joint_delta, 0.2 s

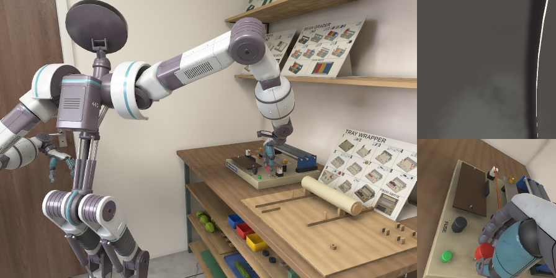R joints 50 117 -79 107 -10 20 90, 349 -707 921, -1 -1 -100, 95 30 -1, 23, tips 22 37 153, 34 80 155, 9 81 154. L joints -25 31 34 130 98 -102 -63, 155 341 844, -37 -28 -89, -25 95 -19, 93, tips 21 -1 153, 30 -115 154, 6 -115 154. Torso joints 496. Base. Camera -1045 -810 1397, 93 27 -24, 28 -96 -2

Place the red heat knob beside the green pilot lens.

R505488491496501494490485t501514496i499491498m500494498 L500500500499500500500501t500500500i500500500m500500500 B500500500
